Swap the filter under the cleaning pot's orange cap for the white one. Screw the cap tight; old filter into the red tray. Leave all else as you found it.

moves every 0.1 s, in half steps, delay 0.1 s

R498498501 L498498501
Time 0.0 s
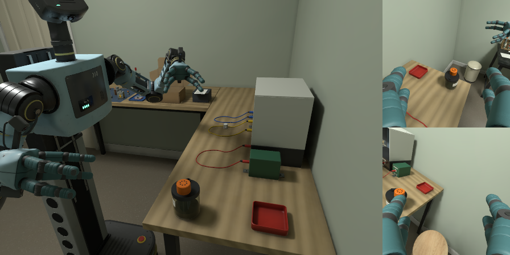C525 R446566343596525511521462410112t519434631i519566631m481566631r481434631e356607375 L492558462516532407402494481112t519566631i519434631m481434631r481566631e448591558

B503499495
B509497481
B518494462
L503502496 B525490446
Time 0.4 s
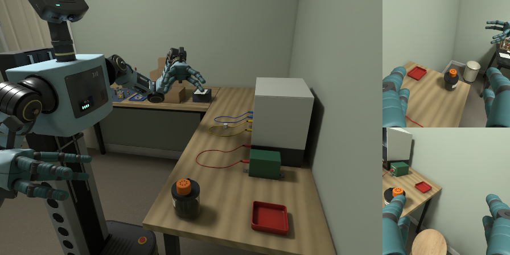C525 R442565338597525506516462409112t519434631i519566631m481566631r481434631e355607374 L494557455512531406401494486112t519566631i519434631m481434631r481566631e456591552

B530488436
B531487433
B529489437
B524491447
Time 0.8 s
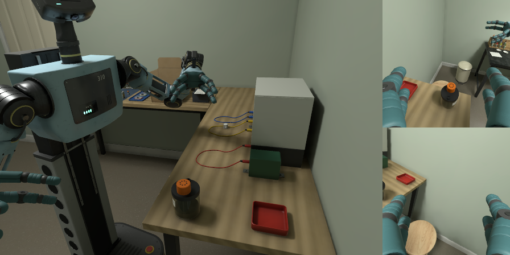C525 R429566320596525489499462407112t519434631i519566631m481566631r481434631e349607372 L502558425494532405400494504112t519566631i519434631m481434631r481566631e481591529

B517494463
B508497482
hold
hold
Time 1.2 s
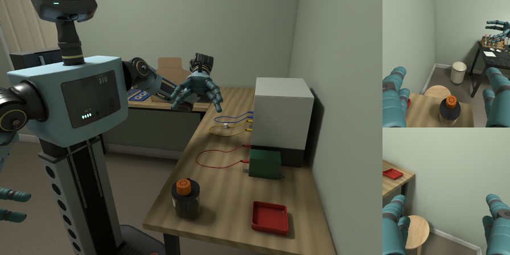C525 R423566314595525482493462408112t519434631i519566631m481566631r481434631e347607372 L503558414487532406401494511112t519566631i519434631m481434631r481566631e489591520

hold
hold
hold
hold
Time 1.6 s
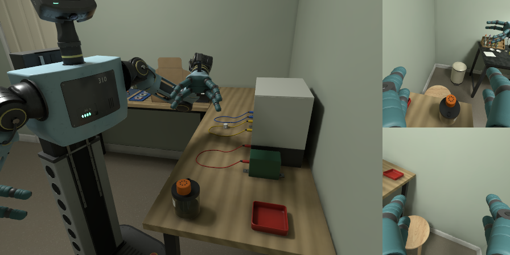C525 R423566314595525482493462408112t519434631i519566631m481566631r481434631e347607372 L503558414488532406401494511112t519566631i519434631m481434631r481566631e489591520

hold
hold
E506499
E528494
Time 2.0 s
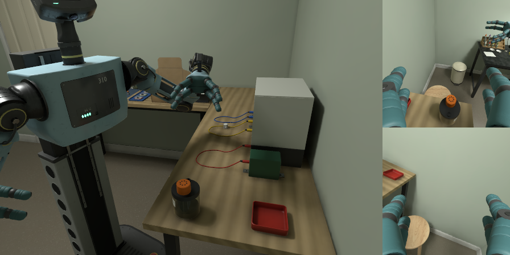C525 R423566315595525482493462408112t519434631i519566631m481566631r481434631e347607372 L503557415488532406401494511112t519566631i519434631m481434631r481566631e489591520

E560486
E595479
E620473
E632471
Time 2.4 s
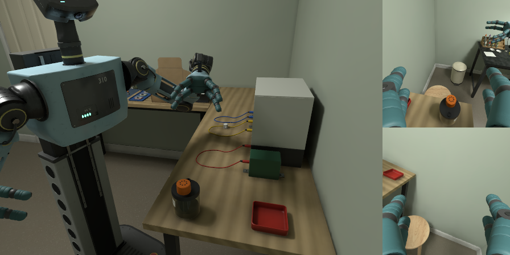C525 R423566314595525482493462408112t519434631i519566631m481566631r481434631e347607372 L503557414488532406401494511112t519566631i519434631m481434631r481566631e489591520

E626472
E604477
E568484
hold
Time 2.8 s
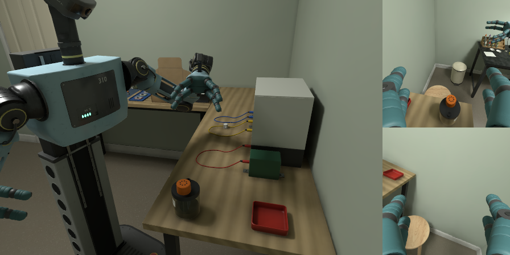C525 R423566315595525482493462408112t519434631i519566631m481566631r481434631e347607372 L503558414488532406401494511112t519566631i519434631m481434631r481566631e489591520

hold
hold
hold
hold
hold
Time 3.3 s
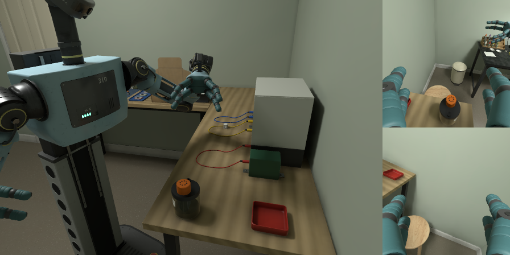C525 R423566314595525482493462408112t519434631i519566631m481566631r481434631e347607372 L503557414488532406401494511112t519566631i519434631m481434631r481566631e489591520

R503504508502498502500 L496502500504498500500t500497500i500504500m500504500r500496500
R510510519504496504500 L494506499506498501500t500488500i500512500m500512500r500488500
R520522536505492507500 L492508497508496501500t500488500i500512500m500512500r500488500
R531534551507488509500 L490510497510496503500t500489500i500511500m500511500r500489500
R542550557511482513500 L488512495514494503500t500489500i500511500m500511500r500489500
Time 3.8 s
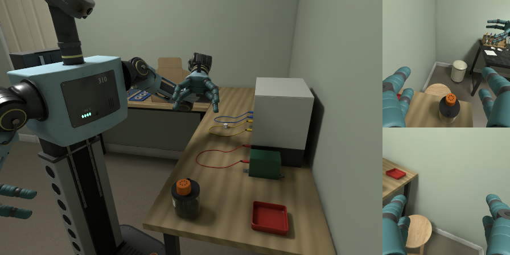C525 R425568318595528485496464407112t519434631i519566631m481566631r481434631e346607374 L502559414489535407401493509094t519555631i519444631m481444631r481556631e490590520

R552560558515478516500 L484516494518492504500t500489500i500511500m500511500r500489500
R558568558516476518500 L481522492522490504500t500489500i500511500m500511500r500489500
R562570565518476518500 L479524490526488505500t500489500i500511500m500511500r500489500
R565572573516476516500 L477526488528486503500t500489500i500511500m500511500r500489500
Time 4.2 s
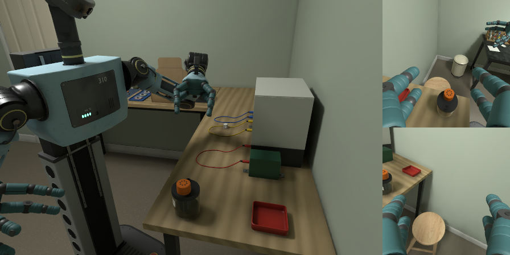C525 R433577327593536497509471405112t519434631i519566631m481566631r481434631e346607374 L500561413492543410401490504073t519544631i519455631m481455631r481545631e492587519

R568572581517474514500 L475528487530486503500t500490500i500511500m500511500r500489500
R569572591517474512500 L471532487532482503500t500495499i500508499m500508499r500492499
R566572599519474512500 L469536485534480503500t500481496i500529493m500529493r500471493
R562570607519476510500 L468538483536476504500t500493498i500510498m500510498r500490498
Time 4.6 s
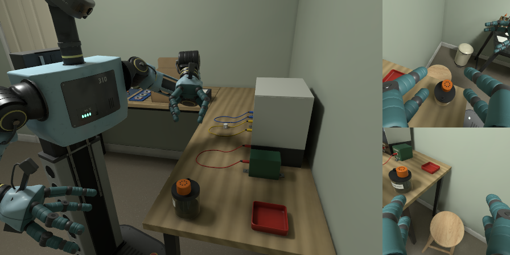C525 R447592342588544517526483405112t519434631i519566631m481566631r481434631e346607374 L496568410499560420401488492048t519532631i519467631m481467631r481533631e499582513

R555566612517478508500 L468538483536476502500t500502501i500498501m500498501r500502501
R549560616518480504500 L469536485532476499500t500509502
R541556615516480500500 L471532487528478499500
R542558605517482496500 L473530487526478499500
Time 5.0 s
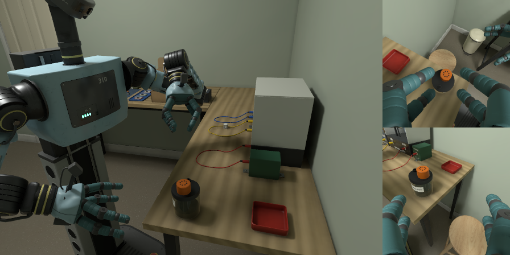C525 R456603361584544532539494408112t519434631i519566631m481566631r481434631e348609377 L491575407509575434403491476042t519530631i519472631m481472631r481528631e503579501

R543564589515486491500 L475528487524480498500
R549570573513490487500 L479526488522482498500
R550574561512496483500 L481522490518484498500e509482453
R549572553512498481500 L485516492514486499500e508478465
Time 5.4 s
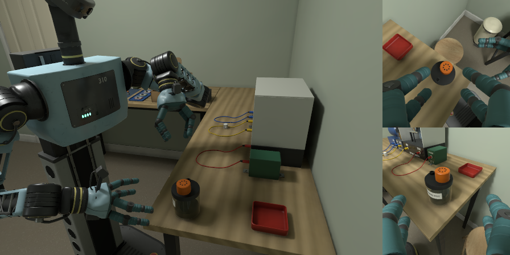C525 R464614377583537542546500411112t519434631i519566631m481566631r481434631e350611384 L487580405517583447407496463045t519531631i519469632m481469632r481531632e505577490

R544568547510500481500 L486512495510490499500e509476475
R533554535508500485500 L490510497508492499500e508478483
R522538524 L490510497508494499500e508480485
R511520513502500496500
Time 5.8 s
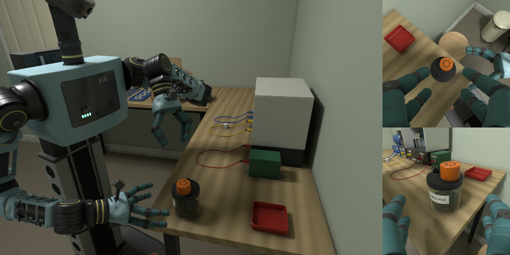C525 R471625384586525545546500411112t519434631i519566631m481566631r481434631e354613390 L485583404521586454410499457046t519531631i519469632m481469632r481531632e507573487

hold
hold
hold
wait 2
R498498500
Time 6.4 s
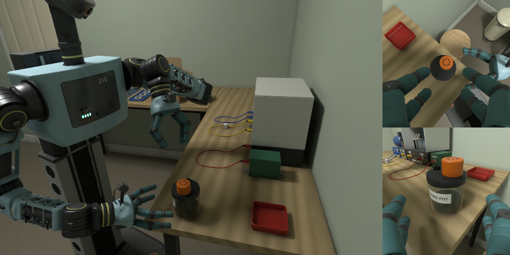C525 R472626385586524545546500411112t519434631i519566631m481566631r481434631e355614391 L485583404521587456410500456046t519531631i519469632m481469632r481531632e507572486

L498498502
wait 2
R506506505500500496500 L498502500504506496500e506484503
R515512512503500492500 L500504498509514495500e510472505
R532522519505500488500 L503508492517532490500
R546526525505500486500 L505514486524548486500
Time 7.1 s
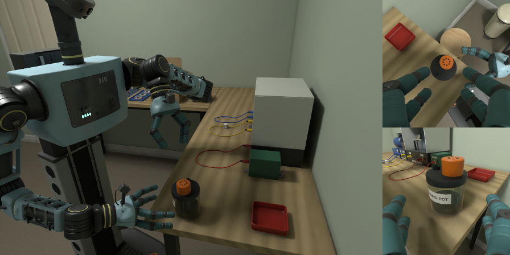C525 R475628386587521545546500411112t519434631i519566631m481566631r481434631e357614392 L485584404521588458407504463046t519531631i519469632m481469632r481531632e508569486

R553524528505500488500 L508518481532566481500
R555518530 L510522477536580480500
R551512529502500496500 L510524477538588480500
R548506527t500506500i500494500m500494500r500506500 L509524475538592484500
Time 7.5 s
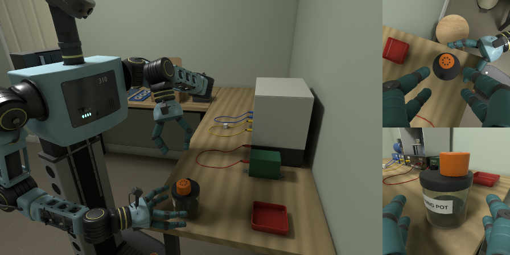C525 R483632391588515546546500411112t519434631i519566631m481566631r481434631e363616393 L487587400516593467401517501046t519531631i519469632m481469632r481531632e508566483

R540504522t500512500i500488500m500488500r500512500 L511524475536594486500
R530502517t500512500 L511524475535596490500
R519500512500500498500t500511500i500489500m500489500r500511500 L511526475533598493500
Rt500511500i500489500m500489500r500511500 L509526475530598497500e494466459
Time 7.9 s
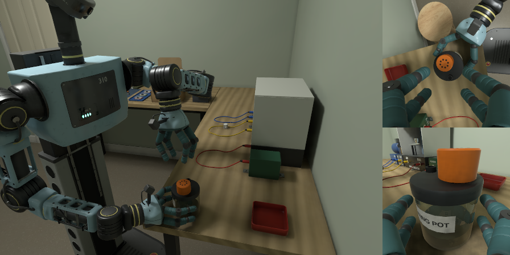C525 R491633395588514546546500411091t519447631i519554631m481554631r481446631e370618394 L489592396508598484424517562046t519531631i519469632m481469632r481531632e508561474

Rt500510500i500489500m500489500r500511500 L508528477528598501500
Rt500504500i500494500m500494500r500506500 L510530479526598503500
Rt500518499i500472498m500472498r500527498 L508536483520590504500
Rt500535494i500447487m500447487r500551487 L505540488514578503500
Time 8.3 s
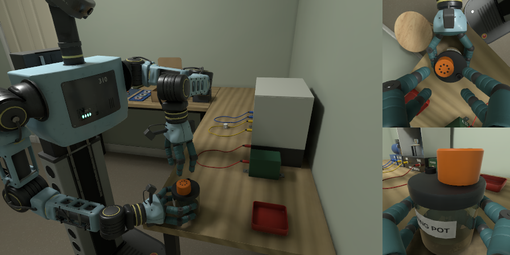C525 R491632395588513546546500411080t519453631i519549631m481549631r481453631e371618395 L490597392502600496464504593046t519531631i519469632m481469632r481531632e507557469

Rt500545488i500435475m500435475r500564475 L501536494506558503500
L498530498502540500500
L498518500
hold
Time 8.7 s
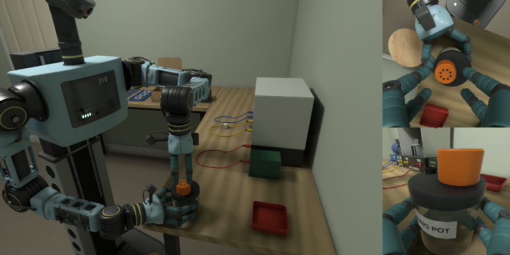C525 R491632395588513546546499411075t519455631i519547632m481547632r481455632e370618394 L491604391500600500498500600046t519531631i519469632m481469632r481531632e505558465

Rt500542489r500561476 L500502502500502500500
hold
Ri500437476m500437476r500560477
hold
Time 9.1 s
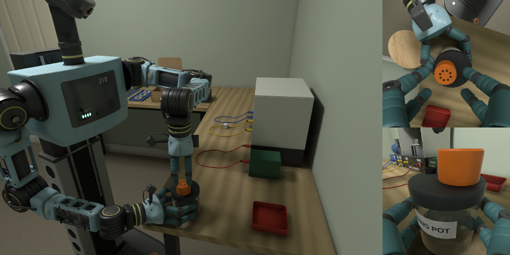C525 R491632395588513546546499411075t519455631i519547632m481547632r481455632e370618394 L491604391500600500499500600046t519531631i519469632m481469632r481531632e505559466

L498508500
L498518500
Rt500541490m500438476 L498532500
L498540500498500500500t500494500i500507500m500507500r500493500
L498538500t500496500i500506499m500506499r500494499
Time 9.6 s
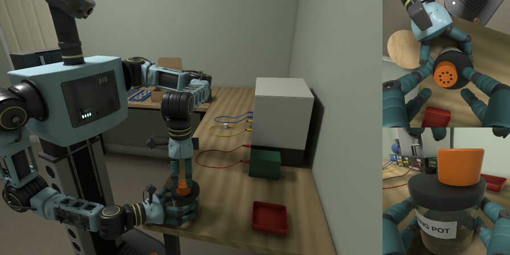C525 R491632395588513546546499411075t519455631i519547632m481547631r481455632e370618394 L491608391500600500499500600046t519531631i519469632m481469632r481531632e505560466

L498530502t500483495i500527491m500527491r500473491
L500516502t500495500i500506500m500506500r500494500
Lt500496501i500503501m500503501r500497501
L498502502t500495499i500510497m500511497r500489497
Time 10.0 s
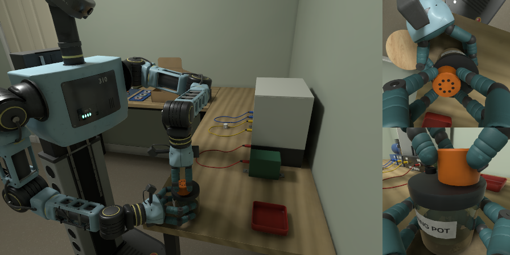C525 R491632395588513546546499411075t519455631i519547632m481547631r481455632e370618394 L491612391500600500499500600024t519521630i519481630m481480630r481520630e505562466

Lt500478490i500534482m500534482r500466482
Lt500467480i500548463m500547463r500453463
Lt500471483i500544467m500543467r500456467
L498498502t499474486i500542470m500540471r500458470
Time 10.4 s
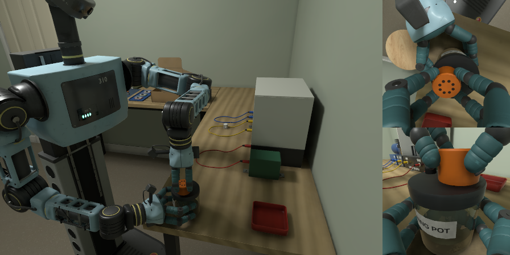C525 R491632395588513546546499411075t519455631i519547632m481547631r481455632e370618395 L491613391500600500499500600018t520517628i519483630m481485629r481517629e505562466

L498498502500492500500t498476488i500540472m500537474r500460473
L498498502500454500500m500536475r500461473
L498496502500410500500t498477488i500540473r500461474
L498496502500376500500
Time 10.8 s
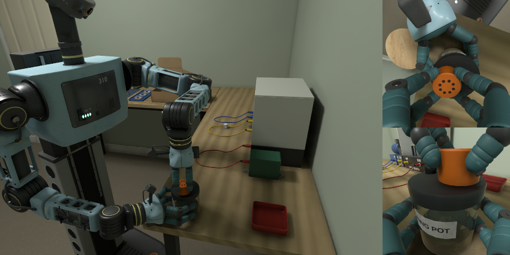C525 R491632395588513546546499411075t519455631i519547632m481547631r481455632e370618395 L491613391500600499486501599018t520517628i519483629m481485629r481517629e505563466

L498496502500364500500
L498496502500360500500e494518497
R498500502 L498496502500360500500
L498496502500360500500
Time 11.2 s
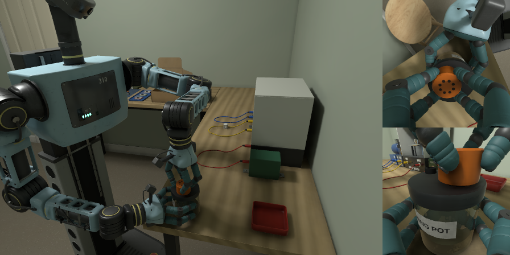C525 R491632395588513546546499411075t519455631i519547632m481547631r481455632e370617395 L491613391500600500419501559018t520517628i519483630m481485629r481517629e504565466

L498496502500360500500
L498496502500360500500
L498496500500360500500
L498496500500360500500e492522497
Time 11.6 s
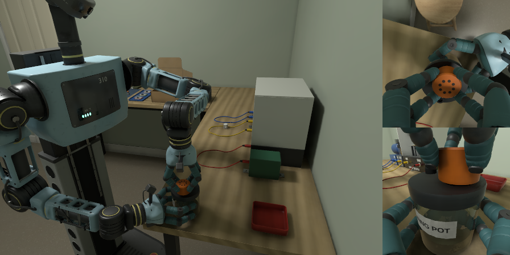C525 R491632395588513546546500411075t519455631i519547632m481547631r481455632e370617394 L491613391500600500402500481018t520517628i519483629m481485629r481517629e503568466

L498496500498360500500
L498496500498360500500e498504498
L500496500500360500500
L500496500500360500500
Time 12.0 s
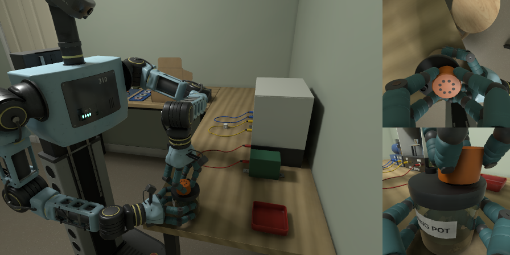C525 R491632395588513546546500411075t519455631i519547631m481547631r481455632e370618394 L491613391500600500439500421018t520517628i519483630m481485629r481517629e502570466

L500496500500360500500e502494500
L500498500498360500500
L500496502498360500500
L500496502498360500500e498504498
